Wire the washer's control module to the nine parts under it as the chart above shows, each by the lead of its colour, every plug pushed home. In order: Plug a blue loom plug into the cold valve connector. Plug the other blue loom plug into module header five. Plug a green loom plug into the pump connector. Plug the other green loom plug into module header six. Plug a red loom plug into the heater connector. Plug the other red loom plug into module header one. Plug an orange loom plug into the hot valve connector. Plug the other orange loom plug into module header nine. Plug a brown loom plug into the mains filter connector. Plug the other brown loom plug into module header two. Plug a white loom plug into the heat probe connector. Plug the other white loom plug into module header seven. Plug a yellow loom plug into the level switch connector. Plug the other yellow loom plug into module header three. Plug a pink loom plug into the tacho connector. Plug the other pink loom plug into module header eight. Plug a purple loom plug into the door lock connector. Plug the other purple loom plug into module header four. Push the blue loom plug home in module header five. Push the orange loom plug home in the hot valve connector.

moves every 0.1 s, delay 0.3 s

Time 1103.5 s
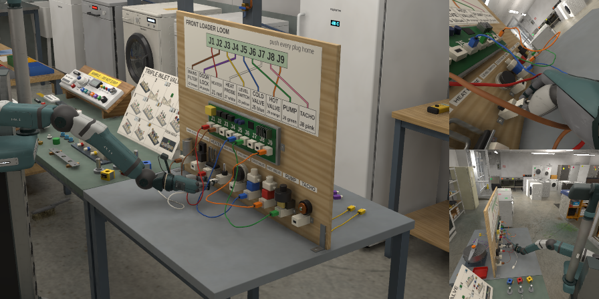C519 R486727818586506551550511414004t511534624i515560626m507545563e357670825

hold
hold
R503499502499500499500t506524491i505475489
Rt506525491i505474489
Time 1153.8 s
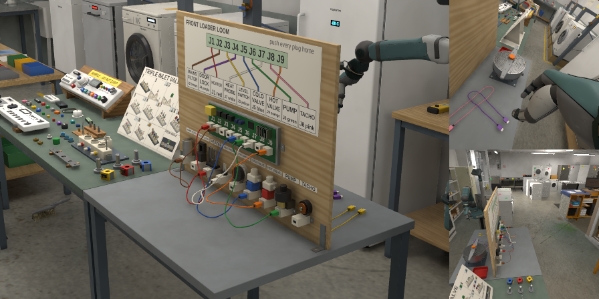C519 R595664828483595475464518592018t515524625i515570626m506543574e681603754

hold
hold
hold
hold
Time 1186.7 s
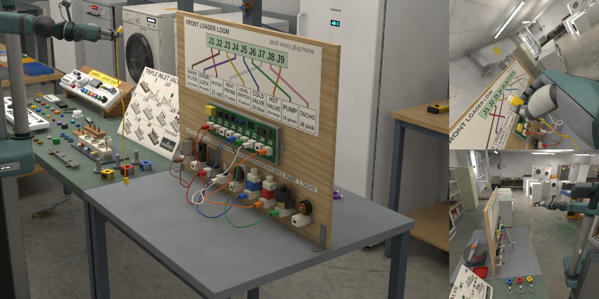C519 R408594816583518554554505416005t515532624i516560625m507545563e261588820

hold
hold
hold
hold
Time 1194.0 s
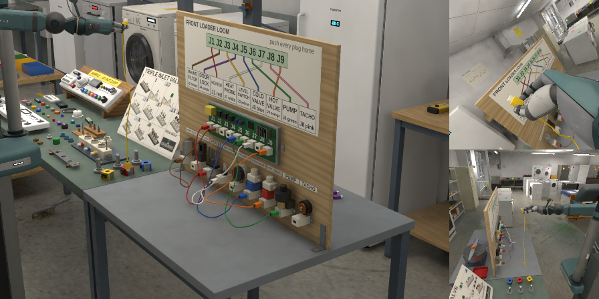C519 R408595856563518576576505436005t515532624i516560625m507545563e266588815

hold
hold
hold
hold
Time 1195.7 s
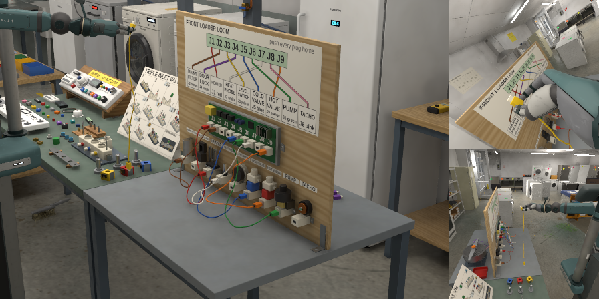C519 R416595844570520569570504428005t515532624i516560625m507545563e271587817

R509517478499505501500
R509522478499505501500
R508525479499504500500
R506524482499504500500
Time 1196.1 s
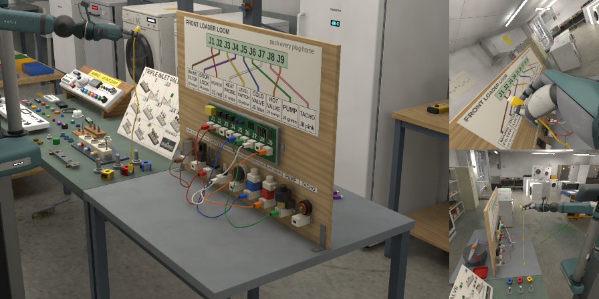C519 R421598835574521564565505424005t515532624i516560625m507545563e274587818

R503519487
R502513492500502501500
R501506496
R500502498
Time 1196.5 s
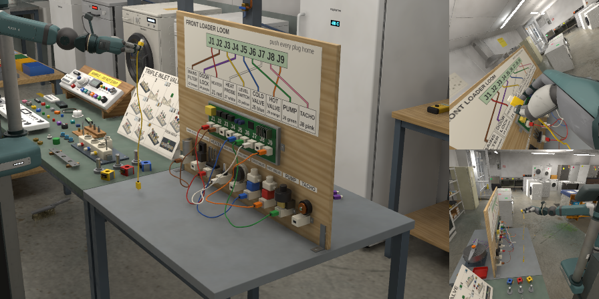C519 R424608828577522560561504421005t515532624i516560625m507545563e278587818

hold
hold
hold
hold
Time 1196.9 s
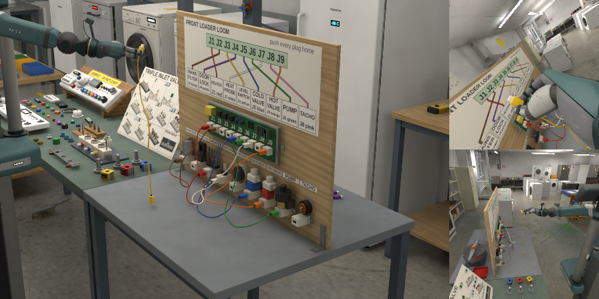C519 R424611826577523559560505420005t515532624i516560625m507545563e279587818

hold
hold
hold
hold
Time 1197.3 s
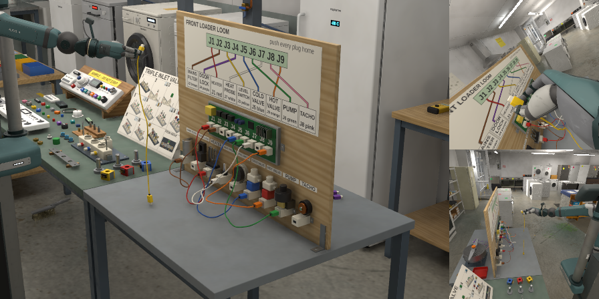C519 R424611825577523559560505420005t515532624i516560625m507545563e279587818

hold
hold
hold
hold
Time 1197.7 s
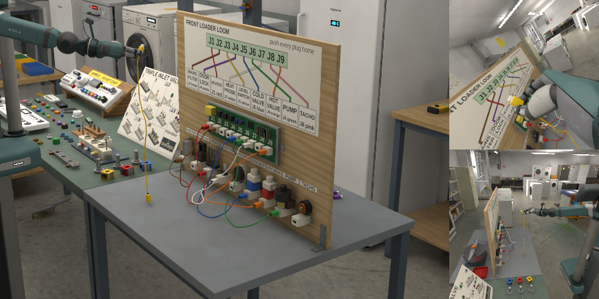C519 R424611825577523559560505420005t515532624i516560625m507545563e279587818

hold
hold
Rt503516495
hold
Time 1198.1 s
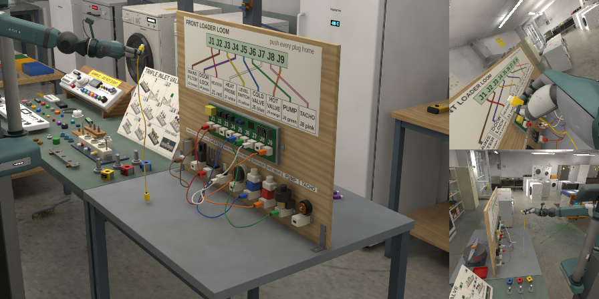C519 R424611825577523559560505420005t515532624i516560625m507545563e279587818

hold
hold
hold
hold
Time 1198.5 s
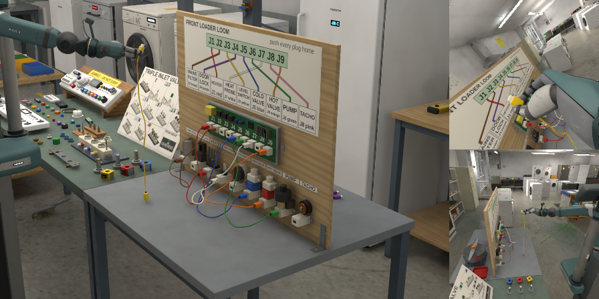C519 R424611825577523559560505420005t516532624i516560625m507545563e279587818

hold
hold
hold
hold
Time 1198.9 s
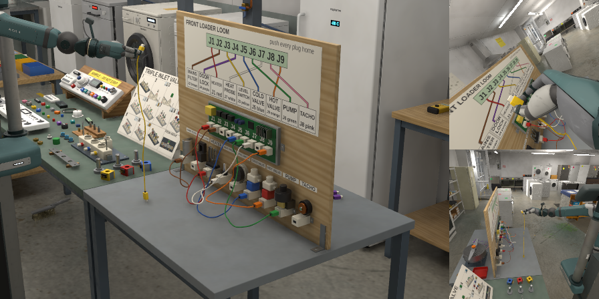C519 R424611825577523559560505420005t516532624i516560625m507545563e279587818

hold
hold
hold
hold
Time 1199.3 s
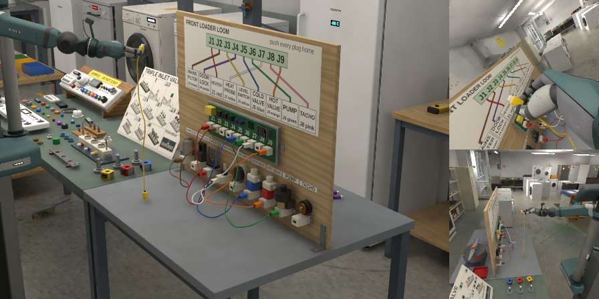C519 R424611825577523559560505420005t516532624i516560625m507545563e279587818

hold
R493506490500502500500
R486513478499504501500
R480518469498506501500
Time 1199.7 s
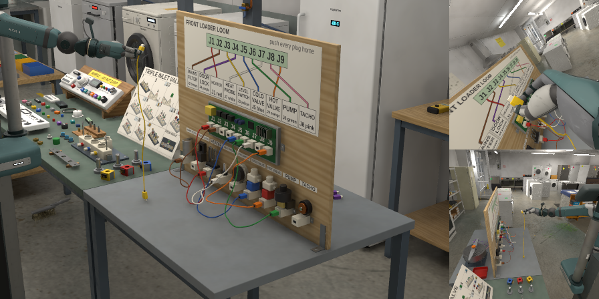C519 R424611825577523559560505420005t516532624i516560625m507545563e279587818

R477522465498507502500
R479528464499508502500
R482531465499508502500
R487536467498507503500
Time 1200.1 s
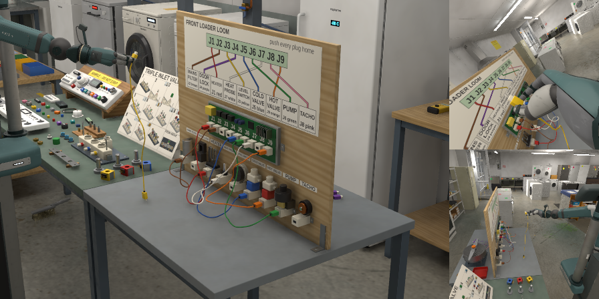C519 R419616817580524554555504417005t516532624i516559625m507545563e274587819

R492540470498506503500
R498543473498505503500
R502545475497504504500
R505546477496503505500t501515495
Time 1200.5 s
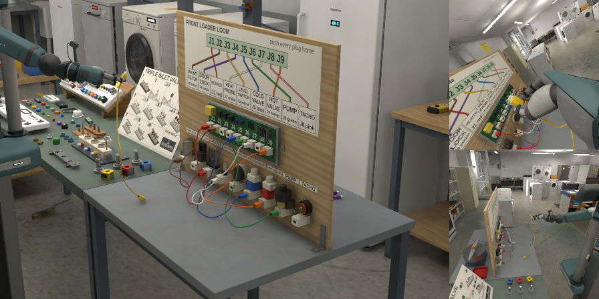C519 R411630803585528545546504411005t516532624i516559625m507545563e271587820

R508545478495503506500
R511544479495502507500
R513544480494501507500
R513544482493500508500
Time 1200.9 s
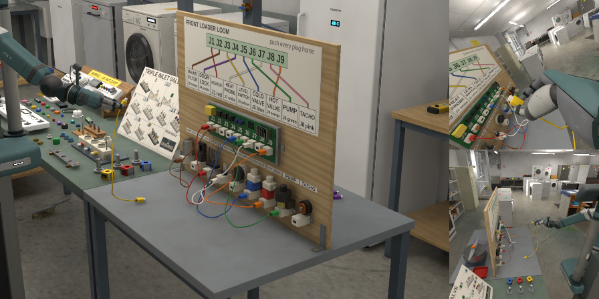C519 R412652791585536537539502408005t516532624i516559625m507545563e282587818

R513544482493499509500
R514545484492498511500
R514545486491496512500
R514545488490494513500
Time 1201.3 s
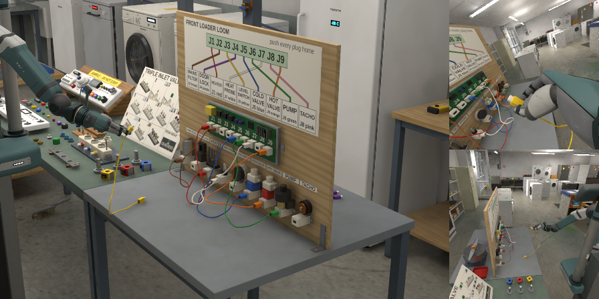C519 R417672783581549533539498408005t515532624i516559625m507545563e299589812

R513546489489493514500
R513546490489492515500
R514545491490491515500
R512539493491492513500
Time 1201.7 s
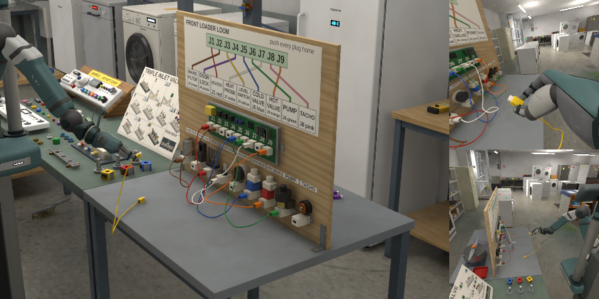C519 R422690778569565531545494411005t515532624i516559625m507545563e315595806

R508530494493493510500
R504516496496496506500
hold
hold
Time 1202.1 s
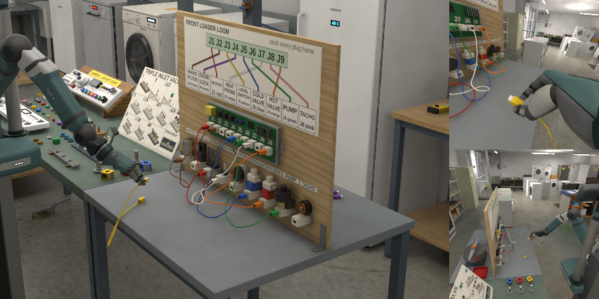C519 R428712774547584527559493419005t515532624i516559625m507545563e328604801

hold
hold
hold
hold
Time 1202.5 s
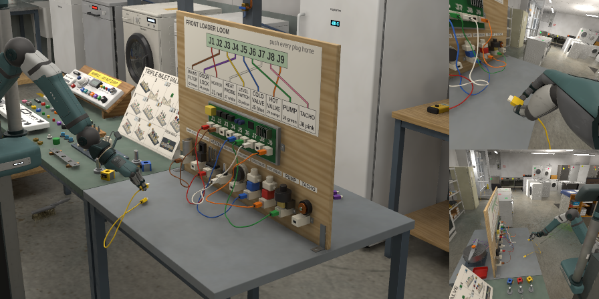C519 R428714773544586527561493421005t516532624i516559625m507545563e331606800

hold
R504512500498498503500
R508523501496495506500t500512497i502488496
R510529501495493507500t500509498i502490497
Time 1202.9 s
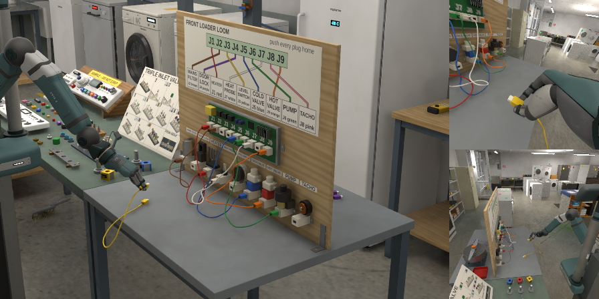C519 R428714773544586527561493421005t516532624i516559625m507545563e331606800

R510530501495492507500t500508498i501491497
R510531501495492508500t500507498i501493498
R511532501495492508500t501506498i501494498
R511532501495492507500m500500501
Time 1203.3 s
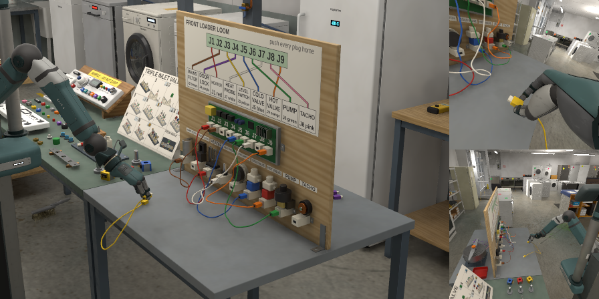C519 R431724773534590525568495427006t515531624i516560625m507545563e337611798

R510529501497493506500t501505499i501495499m500500502
R509521501502501501500
R509512501507509494500m500500502
R508505502510514489500m500500502
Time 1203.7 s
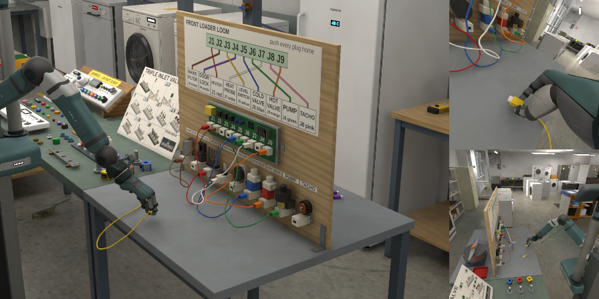C519 R436738774521595522577498436006t515531624i516560625m507545564e345621796

R507503502512516487500i500495498
R507502502513516485500t500504499m500499502
R508502503513514484500
R509503503512512483500
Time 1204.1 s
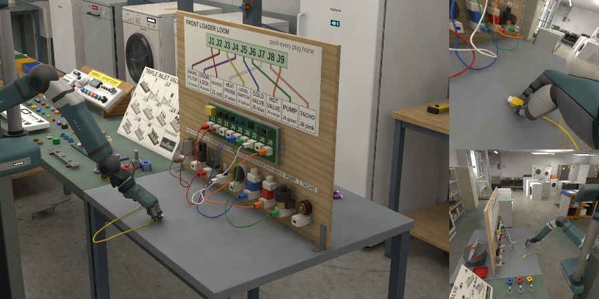C519 R439743774530591528569499428006t515531625i516560626m507544566e349627795

R509504503512511481500i501496499
R509505503512510480500
R510505503511508479500
R510505503510506480500
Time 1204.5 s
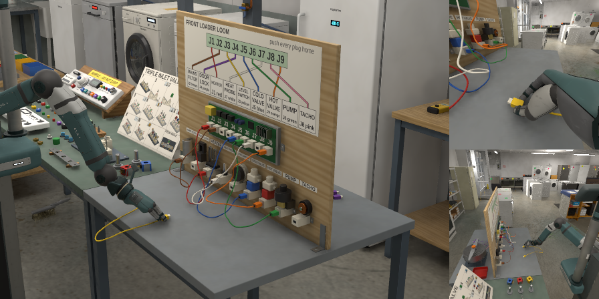C519 R445743776560572534550500414006t515531625i516560625m507543568e352632795

R509504503508504482500
R505502502505502489500
hold
hold
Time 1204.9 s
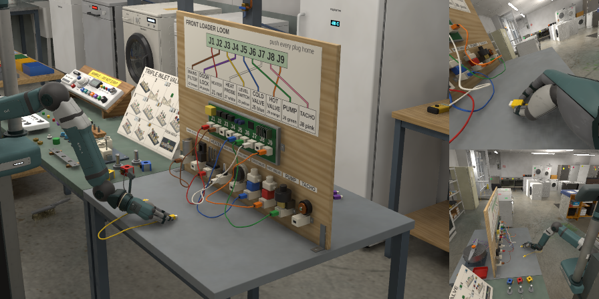C519 R449744777580549536541500409006t515531625i516560625m507544568e357642795

R503494499t500507498i500495498m500500501
R505488498t501512497i501490497m500501500
R509479497500500499500t502517495i502485495m500501498
R514474495501501498500m500500497
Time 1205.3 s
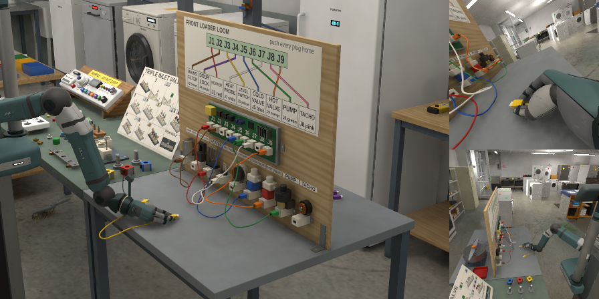C519 R451744778585539536539500408006t515531625i516560625m507543568e359647795

R520475492503501497500i503484494m500500497
R524479490504502496500m500500497
R524481489505502495500
R520485490504502495500
